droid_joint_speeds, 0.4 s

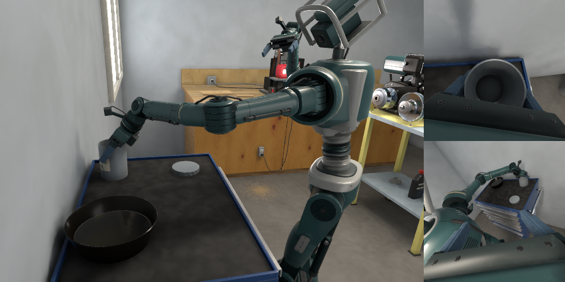R joints 69 37 -10 124 -59 90 15, 289 -101 415, -1 89 -45, 98 -8 -19, 110. L joints 79 62 -84 70 -119 55 45, 622 527 81, 54 28 -79, 46 -89 0, 90. Torso joints 491. Camera -179 1167 483, 49 -80 -34, -85 -53 3

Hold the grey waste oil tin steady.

[-0.08, -0.03, -0.05, 0.00, -0.14, -0.06, -0.09, 0.00, 0.05, 0.02, 0.02, 0.07, -0.01, 0.08, 0.01, 0.33, 0.000]
